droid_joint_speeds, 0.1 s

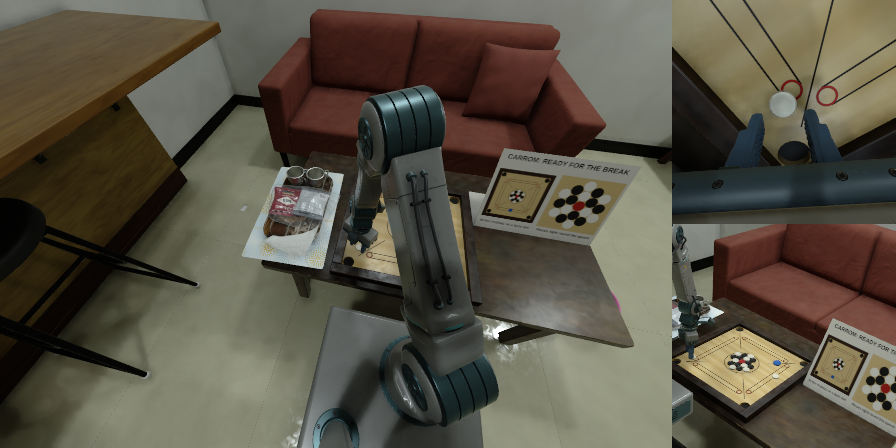R joints -33 41 -7 122 16 17 43, 428 187 527, 0 -1 -100, -50 -87 1, 38. Torso joints 264. Base. Camera -6 167 1265, 56 13 -82, 23 -97 0

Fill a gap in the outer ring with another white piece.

[0.01, 0.00, 0.01, 0.00, 0.00, 0.00, -0.01, 0.65, 0.000, 0.000, 0.000, 0.00]
